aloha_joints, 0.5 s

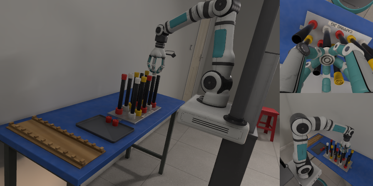R joints 24 2 113 0 64 -80, 458 -176 280, 0 0 -100, 55 83 0, 25, tips 0 -19 145, 20 -6 145, 13 18 145, -12 17 146, -18 -6 145. Torso joints 606. Base. Camera -24 1056 475, 40 -88 -26, -88 -45 17
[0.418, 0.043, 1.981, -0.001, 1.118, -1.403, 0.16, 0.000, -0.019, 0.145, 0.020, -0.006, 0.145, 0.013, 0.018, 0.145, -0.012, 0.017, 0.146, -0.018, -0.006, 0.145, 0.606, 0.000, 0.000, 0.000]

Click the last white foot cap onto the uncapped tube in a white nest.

[0.418, 0.075, 2.020, -0.001, 1.045, -1.404, 0.06, 0.000, 0.009, 0.126, -0.017, 0.007, 0.114, -0.008, -0.017, 0.112, 0.012, -0.017, 0.112, 0.019, 0.007, 0.114, 0.606, 0.000, 0.000, 0.000]
